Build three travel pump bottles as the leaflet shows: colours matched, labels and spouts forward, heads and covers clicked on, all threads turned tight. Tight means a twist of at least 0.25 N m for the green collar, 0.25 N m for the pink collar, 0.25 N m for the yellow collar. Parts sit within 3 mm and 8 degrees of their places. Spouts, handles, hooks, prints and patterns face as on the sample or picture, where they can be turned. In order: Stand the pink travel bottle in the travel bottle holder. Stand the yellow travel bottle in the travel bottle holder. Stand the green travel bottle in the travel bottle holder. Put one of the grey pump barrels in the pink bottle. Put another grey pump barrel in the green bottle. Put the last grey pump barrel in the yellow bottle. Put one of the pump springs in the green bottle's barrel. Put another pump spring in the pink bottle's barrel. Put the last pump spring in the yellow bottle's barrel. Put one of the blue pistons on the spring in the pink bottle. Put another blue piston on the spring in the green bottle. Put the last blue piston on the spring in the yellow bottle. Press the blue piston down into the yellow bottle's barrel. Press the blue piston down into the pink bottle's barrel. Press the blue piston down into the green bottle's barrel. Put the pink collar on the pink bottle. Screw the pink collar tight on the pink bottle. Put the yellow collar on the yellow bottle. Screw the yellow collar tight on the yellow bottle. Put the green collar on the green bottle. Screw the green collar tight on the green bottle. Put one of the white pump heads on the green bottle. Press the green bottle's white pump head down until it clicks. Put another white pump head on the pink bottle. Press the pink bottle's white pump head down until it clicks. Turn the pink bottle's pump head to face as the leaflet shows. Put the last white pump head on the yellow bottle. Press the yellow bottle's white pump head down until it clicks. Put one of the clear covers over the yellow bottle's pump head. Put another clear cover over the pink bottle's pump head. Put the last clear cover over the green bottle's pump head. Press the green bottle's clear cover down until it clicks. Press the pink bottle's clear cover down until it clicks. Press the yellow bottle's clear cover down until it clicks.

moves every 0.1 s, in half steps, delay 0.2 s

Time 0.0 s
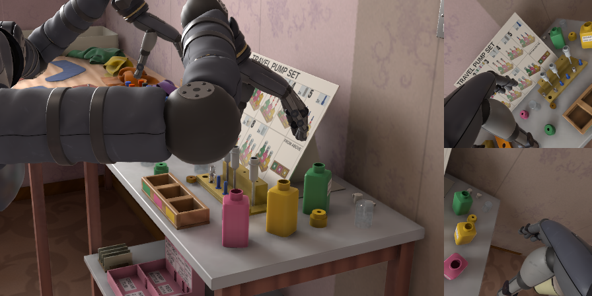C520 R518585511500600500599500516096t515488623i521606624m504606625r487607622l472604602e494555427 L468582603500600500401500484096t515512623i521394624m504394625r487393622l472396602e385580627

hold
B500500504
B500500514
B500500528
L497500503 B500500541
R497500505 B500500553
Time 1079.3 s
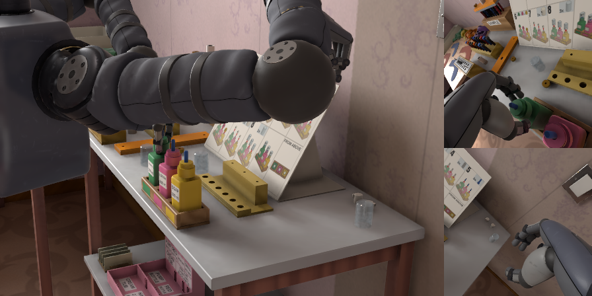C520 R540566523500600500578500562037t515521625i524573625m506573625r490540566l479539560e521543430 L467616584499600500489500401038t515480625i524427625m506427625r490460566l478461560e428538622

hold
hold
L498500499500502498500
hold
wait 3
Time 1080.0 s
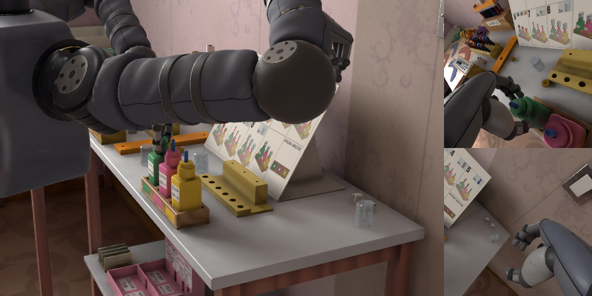C520 R540566523500600500578500562037t515521625i524573625m506573625r490540566l479539560e521543430 L467616584500600500488500401038t515480625i524427625m506427625r490460566l478461560e427538622

hold
L500500502
L502500501502498501500
hold
L500500500500500500500
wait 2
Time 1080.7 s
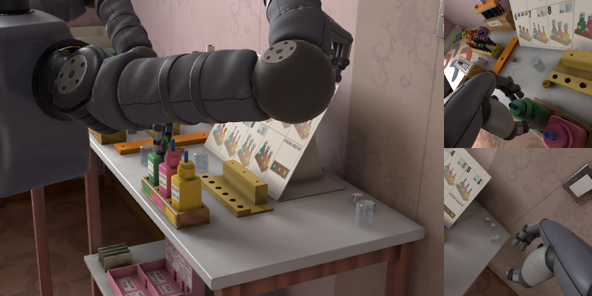C520 R540566523500600500578500562037t515521625i524573625m506573625r490540566l479539560e521543430 L467616584500600501489501401038t515480625i524427625m506427625r490460566l478461560e428538622

hold
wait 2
L498498500
hold
hold
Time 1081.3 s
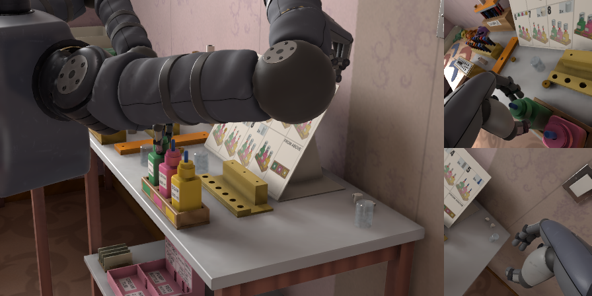C520 R540566523500600500578500562037t515521625i524573625m506573625r490540566l479539560e521543430 L467616584500600500489500401038t515480625i524427625m506427625r490460566l478461560e428538622

hold
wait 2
L500502498498500499500
hold
hold
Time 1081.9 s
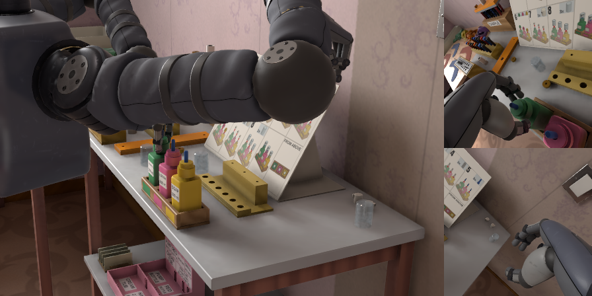C520 R540566523500600500578500562037t515521625i524573625m506573625r490540566l479539560e521543430 L467616584500600500489500401038t515480625i524427625m506427625r490460566l478461560e428538622

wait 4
L500500500502500501500
hold
L502498500
hold
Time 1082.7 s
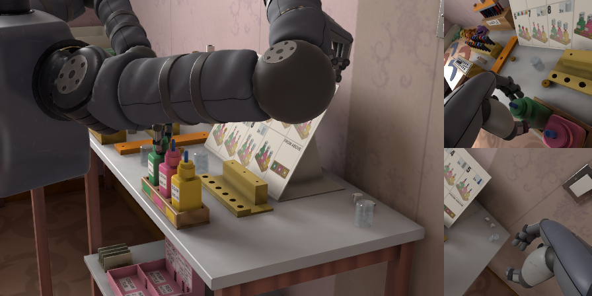C520 R540566523500600500578500562037t515521625i524573625m506573625r490540566l479539560e521543430 L467616584500600500489500401038t515480625i524427625m506427625r490460566l478461560e428538622

L500500500
hold
hold
hold
L498500500
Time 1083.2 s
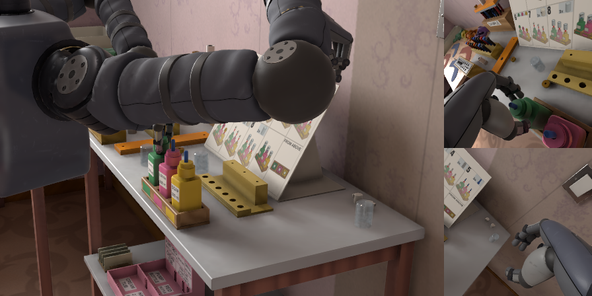C520 R540566523500600500578500562037t515521625i524573625m506573625r490540566l479539560e521543430 L467616584500600500489500401038t515480625i524427625m506427625r490460566l478461560e428538622

L498500500498500499500
L499500502
hold
hold
hold
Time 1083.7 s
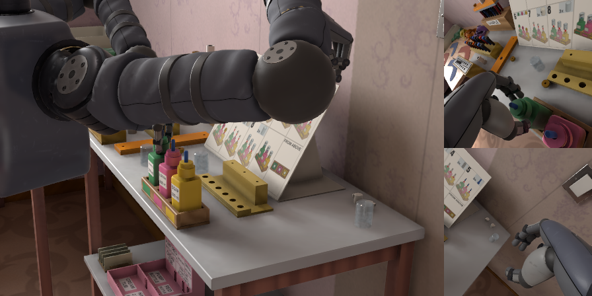C520 R540566523500600500578500562037t515521625i524573625m506573625r490540566l479539560e521543430 L467616584500600499489499401038t515480625i524427625m506427625r490460566l478461560e427538623

hold
hold
hold
L500500498502500501500
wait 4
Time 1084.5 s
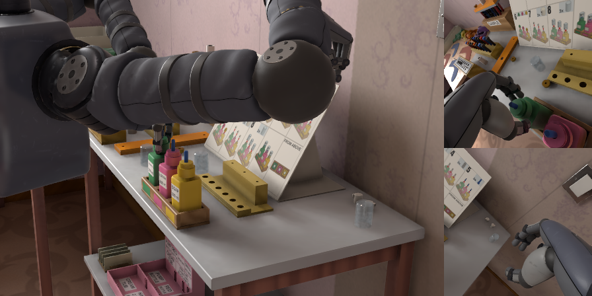C520 R540566523500600500578500562037t515521625i524573625m506573625r490540566l479539560e521543430 L467616584500600500489500401038t515480625i524427625m506427625r490460566l478461560e428538622

hold
hold
hold
L500498502498500500500
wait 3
